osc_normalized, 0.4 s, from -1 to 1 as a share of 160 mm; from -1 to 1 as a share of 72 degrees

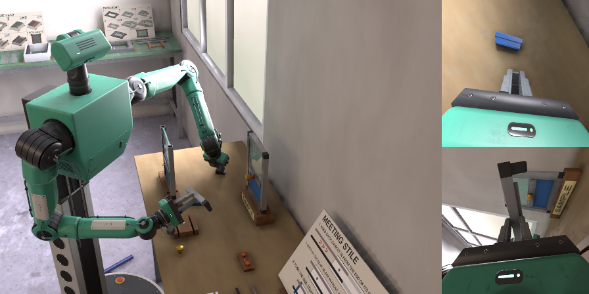R 421 112 162, 53 79 31, 36 13 -93, 19. L 331 560 16, 2 47 -88, 100 -4 0, 14. Base. Camera 1169 -1200 1253, -37 78 -50, 91 42 -1

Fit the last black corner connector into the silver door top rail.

[0.000, 0.000, 0.000, 0.000, 0.000, 0.000, 0.99, -0.002, 0.000, 0.244, 0.000, 0.000, 0.000, 1.00, 0.000, 0.000, 0.000]
